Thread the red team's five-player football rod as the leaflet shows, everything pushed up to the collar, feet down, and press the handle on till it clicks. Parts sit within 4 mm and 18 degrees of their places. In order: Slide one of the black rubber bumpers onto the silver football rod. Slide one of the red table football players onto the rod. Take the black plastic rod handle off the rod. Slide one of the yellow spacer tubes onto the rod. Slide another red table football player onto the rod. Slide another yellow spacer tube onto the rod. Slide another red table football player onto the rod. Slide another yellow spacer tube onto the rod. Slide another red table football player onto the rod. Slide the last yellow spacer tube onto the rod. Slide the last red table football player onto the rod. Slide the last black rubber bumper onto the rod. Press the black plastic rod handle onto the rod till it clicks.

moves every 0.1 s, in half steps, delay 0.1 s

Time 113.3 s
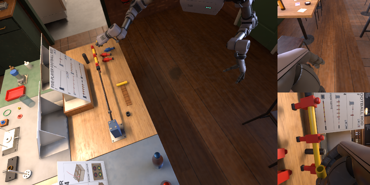C554 R392712542457572555418495443016t515531624i522562625m505562625r488542556l472540551e478667596 L646736443449586492435469569096t515512623i526395624m505394625r484394622l460398603e694694537

R419502568500530502500
R418508560500528502500
R423524547502524504500
R439546524502518504500
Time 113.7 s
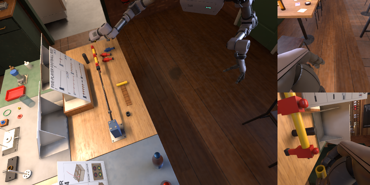C554 R377712555468572562409494460016t515531624i522562625m505562625r488542556l472540551e477671588 L646736443450586492435469569096t515512623i526395624m505394625r484394622l460398603e694694537

R462558502502510502500
R481554488
R493536485
R499518490t500513497r500501500l500501500
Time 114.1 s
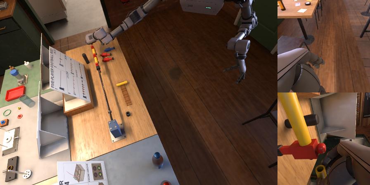C554 R367723558474571565405493469016t515531624i522562625m505562625r488542556l472540551e477678565 L646736443450586492435469569096t515512623i526395624m505394625r484394622l460398603e694694537

hold
hold
hold
R506500484500498500500
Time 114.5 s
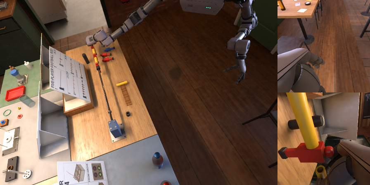C554 R367724557473571565405493468016t514531624i522561625m505562625r488543556l472541551e477678565 L646736443450586492435469569096t515512623i526395624m505394625r484394622l460398603e694694537

R511498471
R513498467
R511498469
R512500465
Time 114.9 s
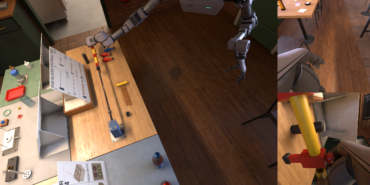C554 R369724552472571565406493467016t514531624i522561625m505562625r488543556l472541551e478679562 L647736443450586492435469569096t515512623i526395624m505394625r484394622l460398603e694694537

R515500453
R522500440t502514496
R523500434
R523500432
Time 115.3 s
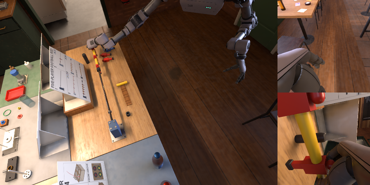C554 R372724543472571565406493467016t513531624i522561625m505562625r488543556l472541551e480681557 L646736443450586492435469569096t515512623i526395624m505394625r484394622l460398603e694694537

R523500434
R520500444
R517500455
R509500475
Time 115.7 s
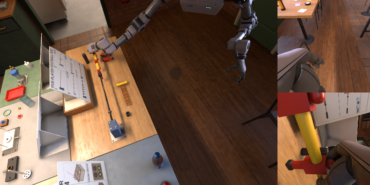C554 R377724528472571565406493467016t514531624i522561625m505562625r488543556l472541551e483682546 L647736443450586492435469569096t515512623i526395624m505394625r484394622l460398603e694694537

hold
hold
Rt503514496
hold
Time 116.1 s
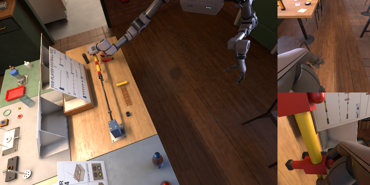C554 R378724526472571565406493467016t514531624i522561625m505562625r488543556l472541551e483682545 L646736443450586492435469569096t515512623i526395624m505394625r484394622l460398603e694694537

hold
R500500502
hold
R500500502
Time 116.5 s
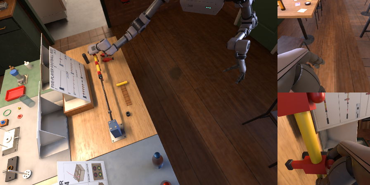C554 R378724526472571565406493467016t515531624i522561625m505562625r488543556l472541551e483682545 L646736443450586492435469569096t515512623i526395624m505394625r484394622l460398603e694694537

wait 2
Rt501511497i500495499m500495498
Rt500504499i500498499m500498499
Rt500499500i500501500m500501500
hold
Rt500499500i500501500m500501500
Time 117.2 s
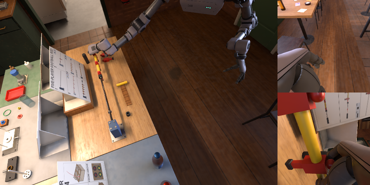C554 R378724526472571565406493467019t514529625i522563626m505563625r488543556l472541551e483682545 L646736443450586492435469569096t515512623i526395624m505394625r484394622l460398603e694694537

Rt500499500i500501500m500501500
Rt500497500i500503500m500503500
Rt500494500i501507500m500506500r500499503l500499502
Rt500492500i501510500m500509500r500499505l501498505
Rt501491500i501510500m500510500r500499505l501497506
Rr500499505l500498505
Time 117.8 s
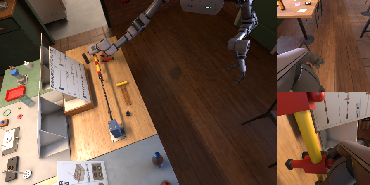C554 R378724526472571565406493467031t514523625i523570626m505569625r488542559l472539553e483682545 L646736443450586492435469569096t515512623i526395624m505394625r484394622l460398603e694694537

Rr500499505l500499504
Rt500499500r500498504
hold
R500496502
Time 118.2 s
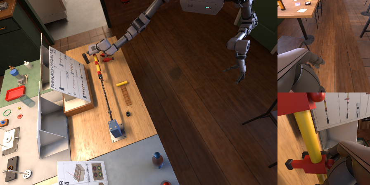C554 R378724526472571565406493467044t515517625i523576626m505576625r489541565l473537559e483682545 L646736443450586492435469569096t515512623i526395624m505394625r484394622l460398603e694694537

R500478504
R501456508
R505442511494506503500
R511442511487512507500
